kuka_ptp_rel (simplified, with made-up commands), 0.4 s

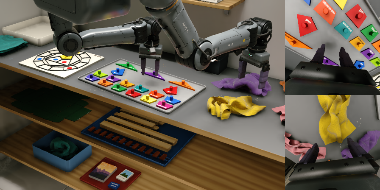R joints 32 -1 -1 64 3 -96 7, 607 -236 124, 0 0 -100, 15 99 0, 94. L joints 4 2 -19 93 23 -97 37, 439 162 66, 0 1 -100, -65 76 1, 47. Torso joints 558. Base. Camera -629 -980 768, 59 66 -46, 75 -66 2

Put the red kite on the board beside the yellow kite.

L: PTP_REL {A1 6.67, A2 -4.99, A3 -8.33, A4 -10.36, A5 2.75, A6 2.74, A7 8.45}
